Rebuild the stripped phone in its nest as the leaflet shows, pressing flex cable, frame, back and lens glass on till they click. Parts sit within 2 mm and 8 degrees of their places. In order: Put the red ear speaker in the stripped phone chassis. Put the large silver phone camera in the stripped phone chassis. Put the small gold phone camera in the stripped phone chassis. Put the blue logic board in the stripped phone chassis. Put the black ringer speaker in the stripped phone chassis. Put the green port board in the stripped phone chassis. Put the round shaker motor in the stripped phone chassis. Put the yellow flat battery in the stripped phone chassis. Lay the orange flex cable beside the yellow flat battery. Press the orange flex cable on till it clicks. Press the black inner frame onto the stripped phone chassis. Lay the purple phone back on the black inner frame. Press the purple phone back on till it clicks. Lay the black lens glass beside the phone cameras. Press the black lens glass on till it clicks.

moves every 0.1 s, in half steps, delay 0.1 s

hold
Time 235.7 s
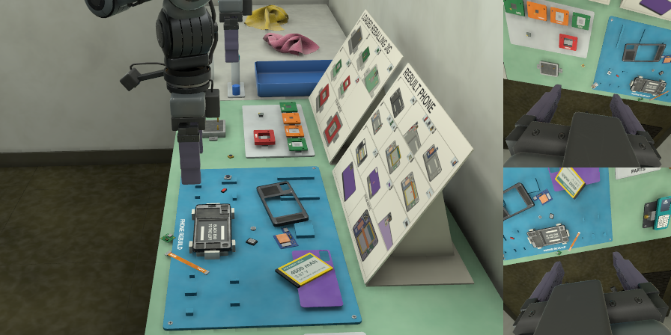C528 R471614473500600500504500400094e409516450 L484607593500600500504500400094e410583636

hold
Le509498512
Le514498518
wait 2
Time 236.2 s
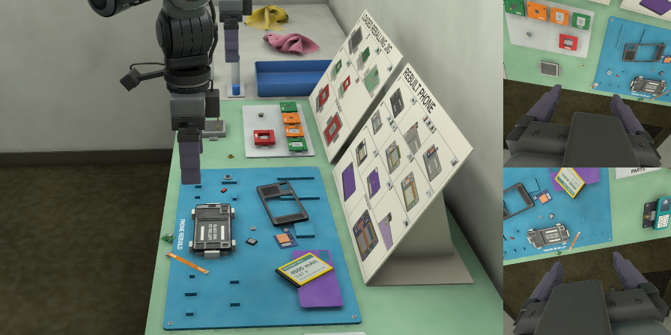C528 R471615473500600500504500400094e409516450 L484607593500600500504500400094e412582638

hold
hold
hold
B508497500
B521492499
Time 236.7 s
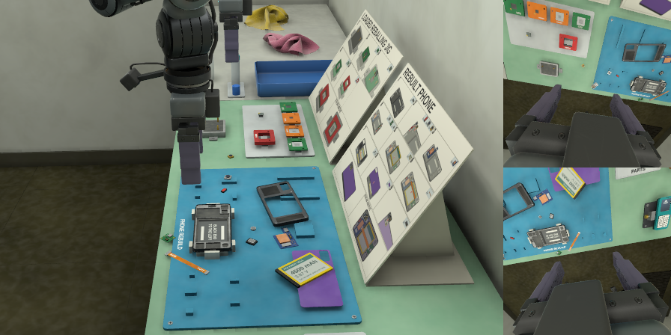C528 R471615473500600500504500400094e410516450 L484607593500600500504500400094e413582638

B535486499
B544483499
B545482499
B540485498
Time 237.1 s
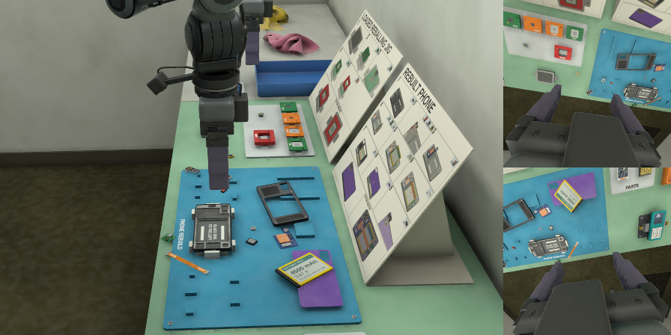C528 R488614467500600500503500400094e427516443 L501607587500600500504500400094e431582632

B529489499
B513495500
hold
hold
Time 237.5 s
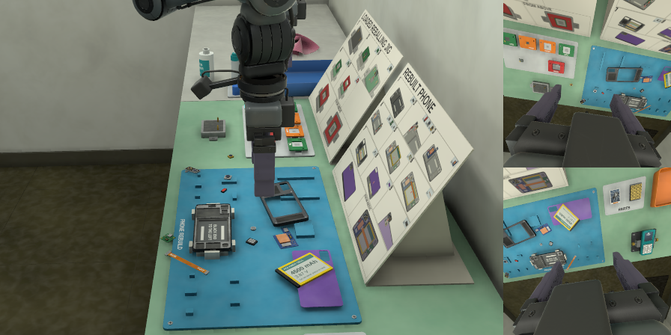C528 R499614463500600500503500400094e435516441 L512607583500600500503500400094e439582629

hold
hold
hold
hold
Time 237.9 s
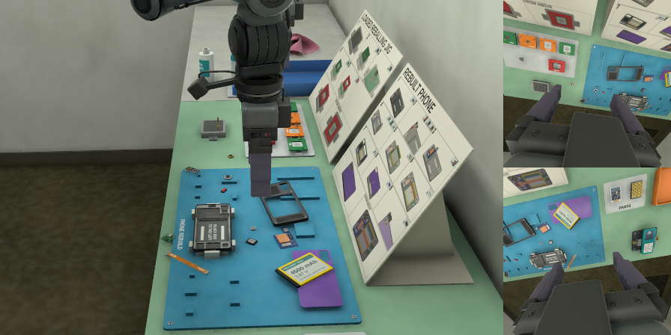C528 R497614463500600500503500400094e434516441 L511607583500600500503500400094e439582629

hold
L504496501496504495500
L512492504491512488500
L521488512488518480500
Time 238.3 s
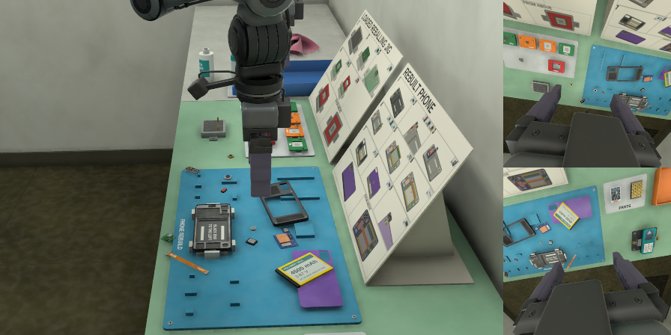C528 R497614463500600500503500400094e434516441 L512606584503600498501498400094e437583629

L528484529484522472500e453520502
L523494561484520472500
L505520601488512480500
L480550639496502492500
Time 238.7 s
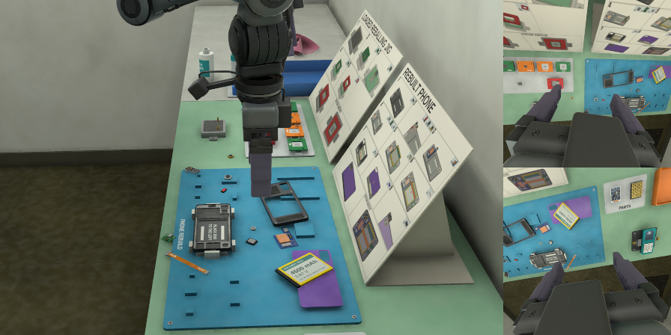C528 R497614463500600500503500400094e434516441 L517605594520597484485487402094e424588630

L451574664502494504500
L426584676507490511500e413514531
L409582675511488516500e415510535
L397572668512488517500e418504530
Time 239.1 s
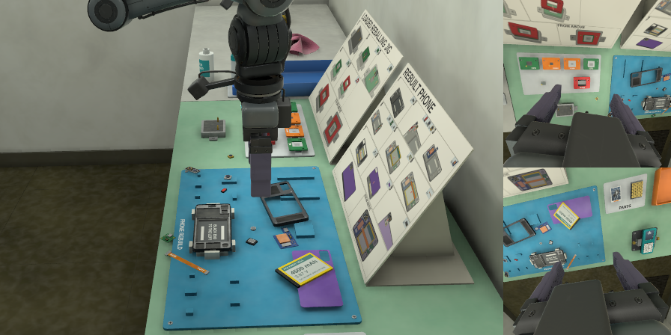C528 R497614463500600500503500400094e434516441 L504621631517598487489489401094e405591635

L390558650512490517500e425500528
L396544627511490516500e435496525
L414532598509492515500
L440520564506494512500
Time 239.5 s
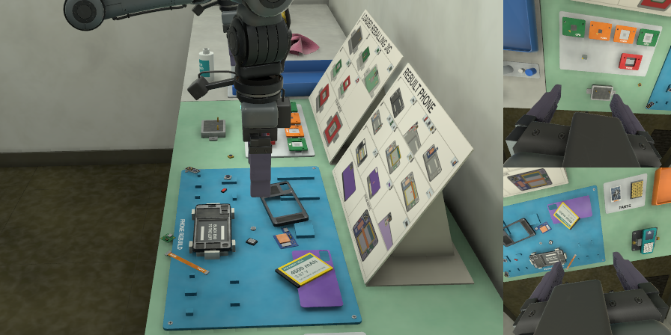C528 R497614463500600500503500400094e434516441 L481633662507600496498496400094e391591639

L468510531
L489502507
L500500500502500501500
hold
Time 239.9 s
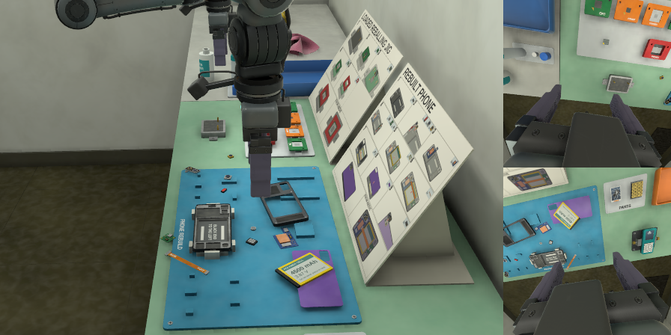C528 R497614463500600500503500400094e434516441 L475635668503600497500497400094e388590640

hold
L500500497
R506502505498498499500
R515506517498494496500
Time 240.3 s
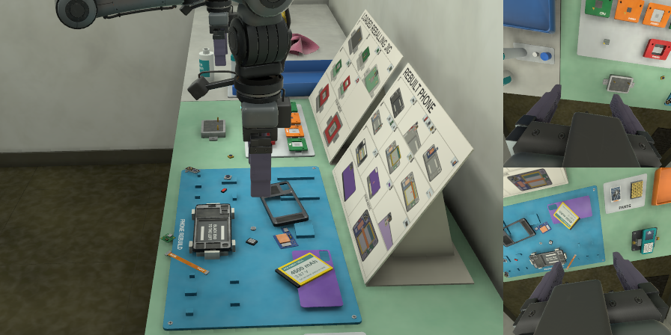C528 R498615463500600500503500400094e435516441 L475635668502600498499498400094e388590640

R525510530499490494500
R535514543499486492500e521524512
R546520558497484488500e528532517
R549526577498480486500e534536521
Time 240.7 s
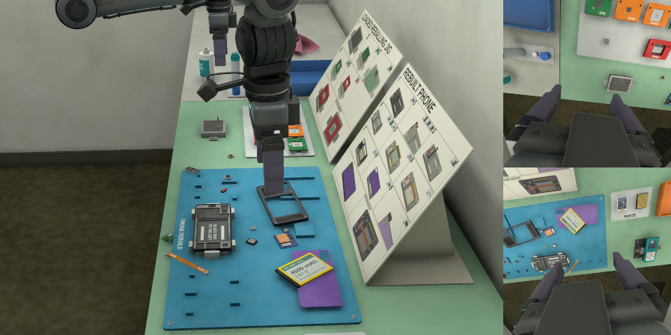C528 R504617471506600499512498401094e440521444 L475635668502600498500498400094e388590640

R555526596501478483500e538542527
R555528611503478480500e535556533
R553528627504480478500e530568539
R545528641506484477500e527576547
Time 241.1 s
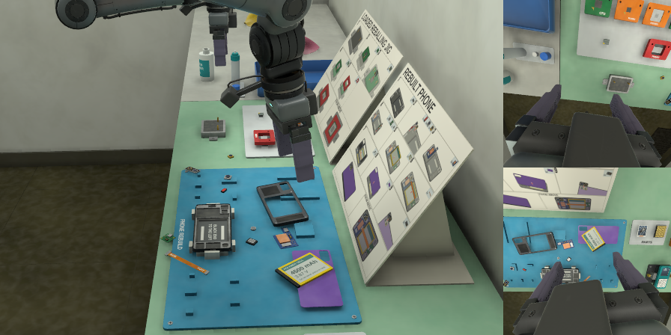C528 R516623493519598502528496404094e448533451 L475635668502600498500498400094e388591640

R537524651508488476500e519582553
R529518655513492477500e509592560
R519514652514498478500e495596565
R507508640515506481500e483598570
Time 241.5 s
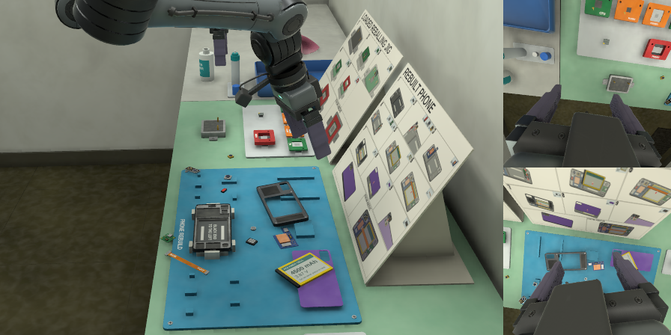C528 R524628527535593511535498406094e451553465 L475635668502600498500498400094e388590640

R498504626514514485500e469598575
R489504605515520491500e457594578
R480506584512526497500e443588580
R473512558510532503500e433580582
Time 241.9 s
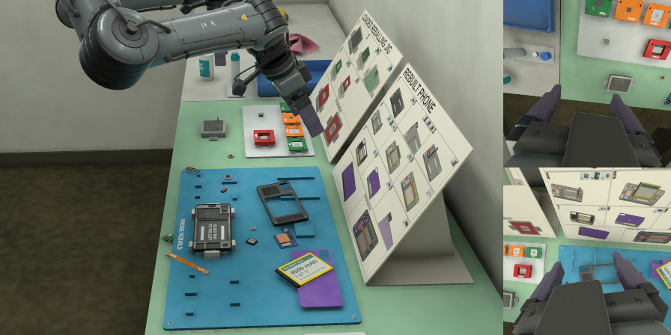C528 R523629553545588516523505403094e442574483 L475635668502600498500498400094e388590640

R463518537510536510500e426568579
R452526516508536516500e421556578
R443532501504536521500e419544574
R435538490500536526500e422534571
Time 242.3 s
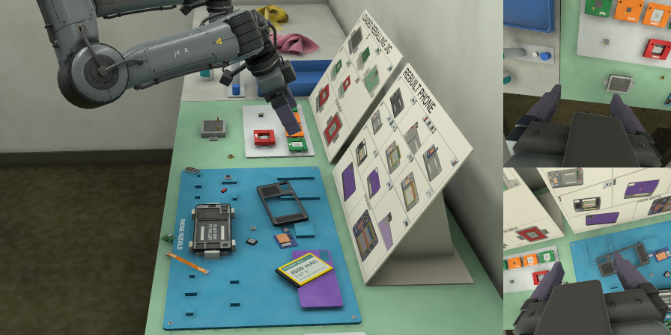C528 R514634560539591509495512401094e424588501 L475635668502600498500498400094e388590640

R428540485501534528500e426524566
R424538481499532530500e429516559
R422536480498528529500
R427532483499522527500
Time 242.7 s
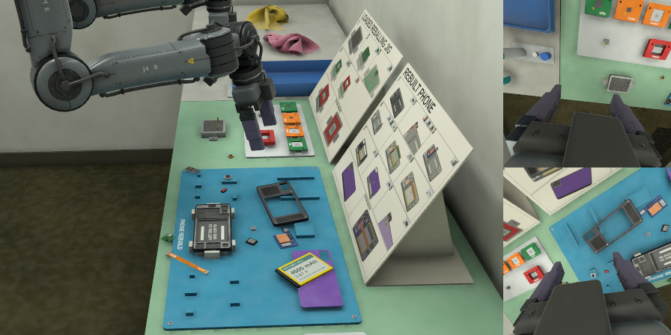C528 R497643556519598502467508406094e408591514 L475635668502600498500498400094e388590640

R435526485500518523500
R447520489500514520500
R461514492499510514500
R478508496499506507500
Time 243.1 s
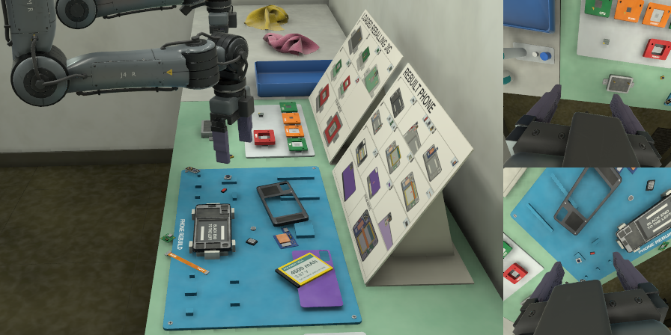C528 R485648553504600501455502411094e401591521 L475635668502600498500498400094e388590640

R492504497
R498502499499500502500
hold
R502498501
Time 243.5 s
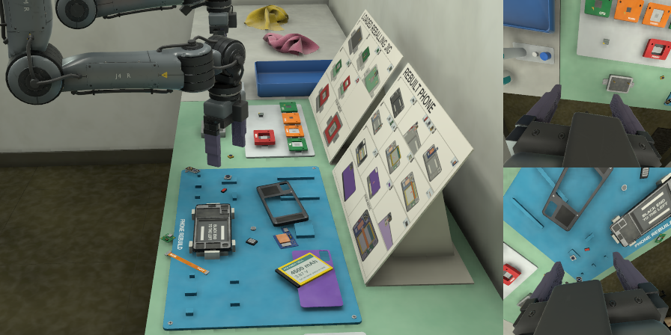C528 R481649553500600500453500412094e399591522 L475635668502600498500498400094e388590640

R502500501
R502508501e498508499 L500508500e499508502
R500518500e498520499 L500520500e499520502
R498522499e497526500 L500524500e499526502
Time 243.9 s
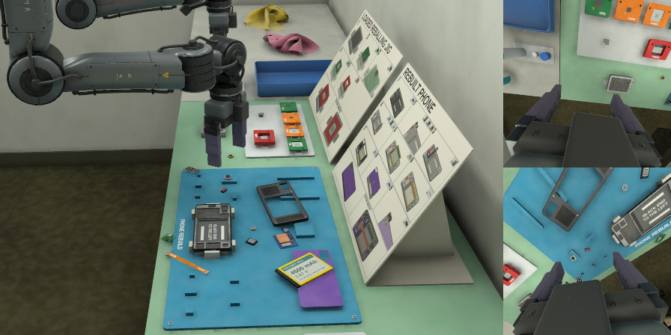C528 R482651553500600500453500412094e399593522 L475636668502600498500498400094e388592640

R500516500e499518502 L500516500e500518500
hold
hold
hold
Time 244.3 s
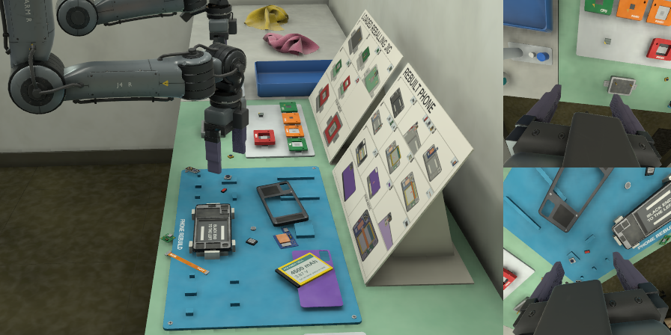C528 R482653553500600500453500412094e399596522 L475639668502600498500498400094e388595640

hold
R499514502500500500460
R500530503500500500460
R500542503500500500460
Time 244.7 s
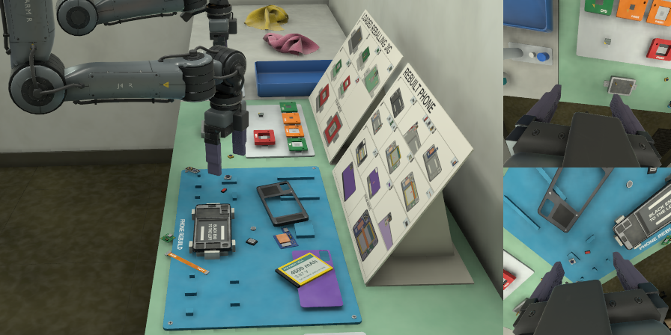C528 R482657553500600500453500412094e400596520 L475639668502600498500498400094e388595640

R500550503
R500546500
R498536499501500498460
R500526500501500498460
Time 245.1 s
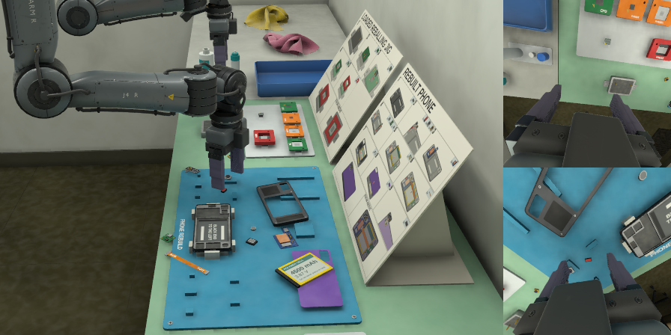C528 R481667553500600500453500412058e403596515 L475639668502600498500498400094e388595640

R500516500500500500465
hold
R500502500
hold
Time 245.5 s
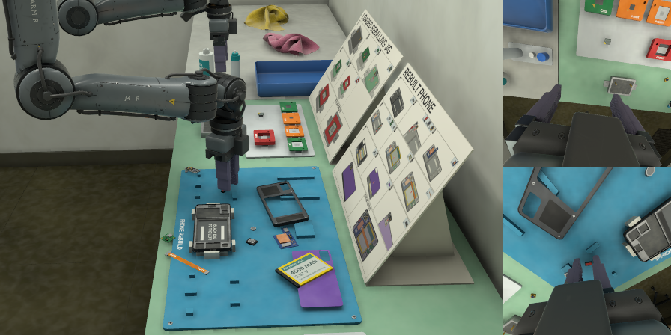C528 R482669553500600500453500412023e404596514 L475639668502600498500498400094e388595640

hold
R500506500
R500512500
R500514500
R500512500
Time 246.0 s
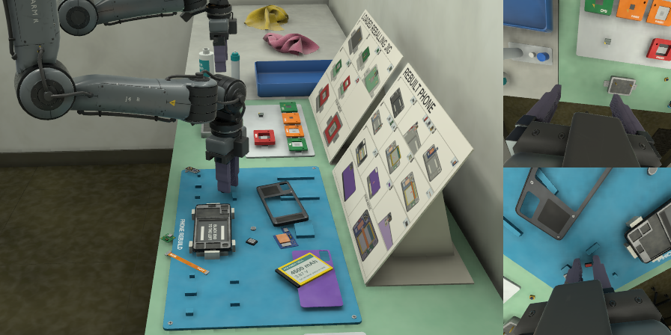C528 R482670553500600500453500412023e405596513 L475639668502600498500498400094e388595640

R500508500
R500504500
hold
hold
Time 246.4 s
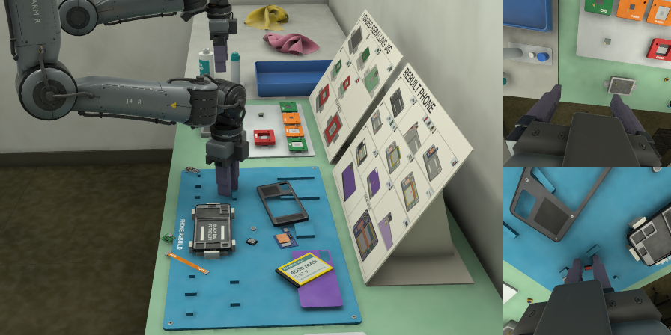C528 R481672553500600500453500412023e405596513 L475639668502600498500498400094e388595640

R500500500500500500497
R500500500500500500496
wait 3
R500500500500500500497
hold
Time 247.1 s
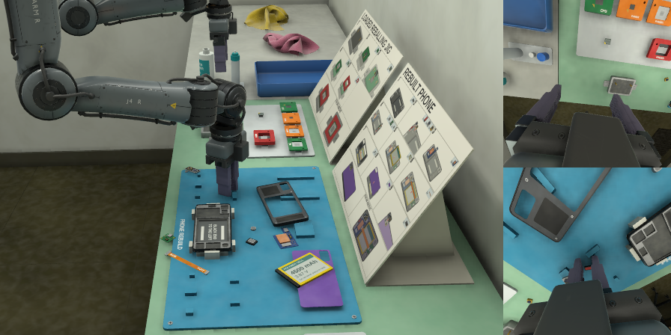C528 R481672553500600500453500412016e405596513 L475639668502600498500498400094e388595640

R500500500500500500497
hold
hold
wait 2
R500484500500506500500
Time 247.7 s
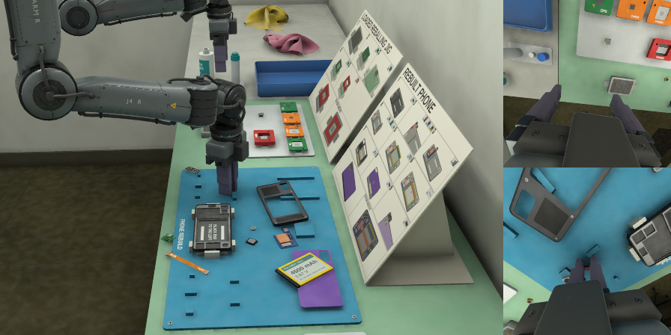C528 R481672553500600500453500412014e405596513 L475639668502600498500498400094e388595640

R498468496500516500500
R495464484500532500500
R490466467500544500500
R486476453500550500500
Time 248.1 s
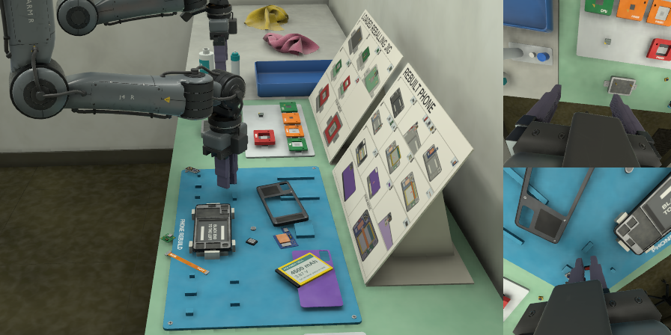C528 R480665549500600500434500425014e399595515 L475639668502600498500498400094e388595640

R482488445500550500500
R483494444500550500500
R485498448500550500500
R486502453500550500500
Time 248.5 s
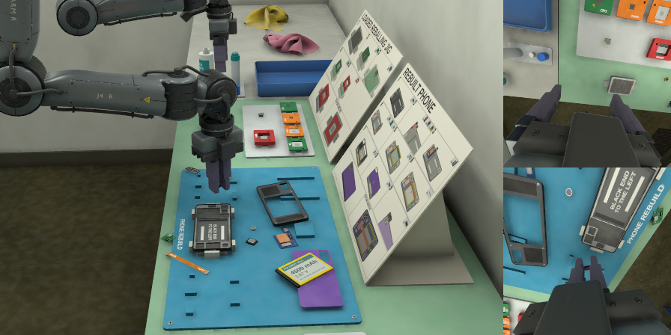C528 R477663537500600501410500456014e390594517 L475639668502600498500498400094e388595640

R486504456498548499500
R490510464497548500500
R494514475500546500500
R497516488500530500500
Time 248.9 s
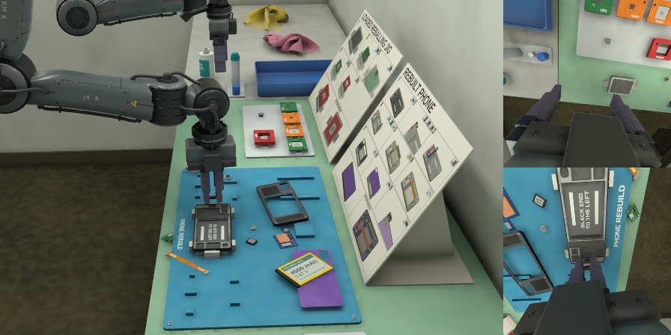C528 R475665529500600500400500492014e386593518 L475639668502600498500498400094e388595640

R497516498
R500510500
hold
R500500500500500500500
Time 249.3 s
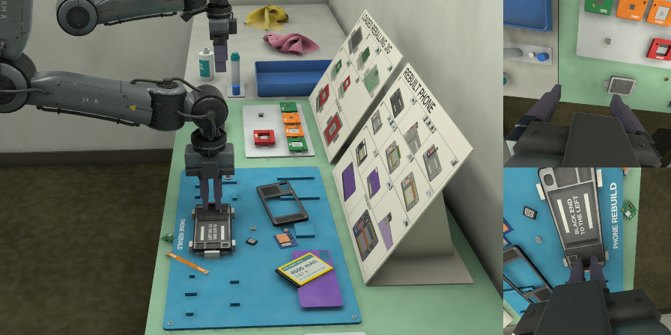C528 R474667529500600500400500496014e386593517 L475639668502600498500498400094e388595640

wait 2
R500502500
R500504500
R500506500
hold
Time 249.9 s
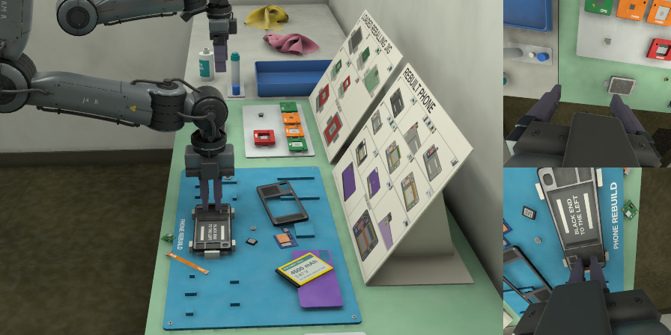C528 R474668529500600500400500496014e386593517 L475639668502600498500498400094e388595640

R500504500
hold
hold
R500502500500500500504
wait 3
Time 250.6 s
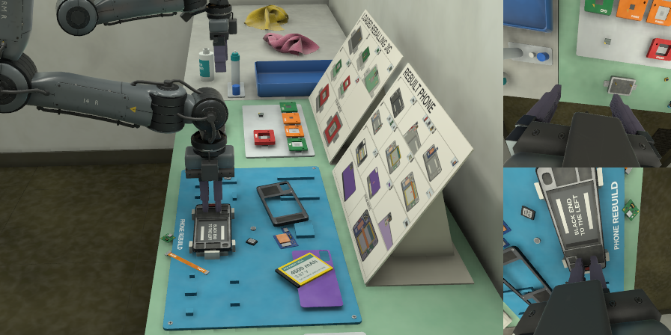C528 R474668529500600500400500496015e387593517 L475639668502600498500498400094e388595640

hold
hold
R501486508500504500500
R504470521500506500504
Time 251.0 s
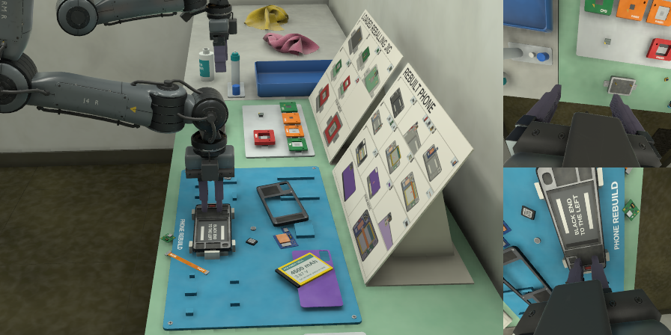C528 R474667530500600500400500497018e386593517 L475639668502600498500498400094e388595640

R511474551500510500500
R517486579500512500500
R519494593500512500500
R517498595500514500500
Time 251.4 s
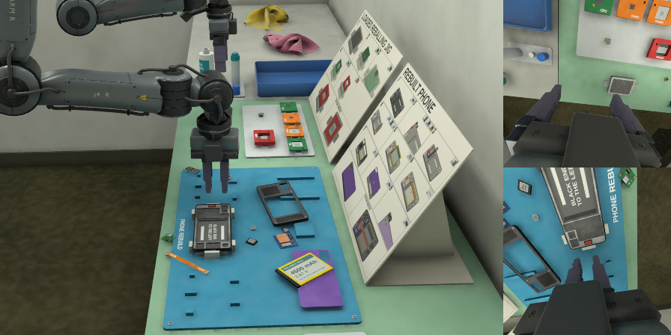C528 R477663545500600500400500506023e393595516 L475639668502600498500498400094e388595640

R516500586500514500500
R515502575500512500500
R512508560501512498500
R508514545501512498500
